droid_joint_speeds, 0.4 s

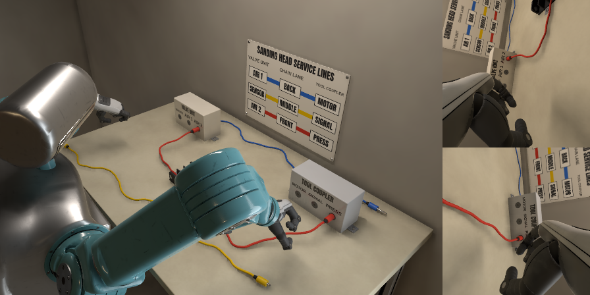R joints -12 146 11 130 40 -36 71, 550 -307 94, 29 -46 -84, 86 51 2, 15, tips 17 26 106, 17 68 108, 6 43 74. L joints 145 106 -117 128 69 -63 -13, 465 465 93, 26 39 -88, -86 51 -2, 14, tips 17 -27 107, 17 -68 108, 6 -44 74. Torso joints 170. Base. Camera 26 -692 774, 51 65 -56, 78 -62 0

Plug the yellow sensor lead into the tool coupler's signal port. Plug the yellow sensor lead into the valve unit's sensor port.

[-0.09, -0.16, 0.31, 0.31, 0.37, -0.78, 0.22, 0.85, 0.000, 0.000, 0.000, 0.000, 0.000, 0.000, 0.000, 0.000, 0.000, -0.05, 0.59, 0.29, 0.24, -0.24, -0.43, 0.19, 0.85, 0.000, 0.000, 0.000, 0.000, 0.000, 0.000, 0.000, 0.000, 0.000, -0.002, 0.000, 0.000, 0.000]
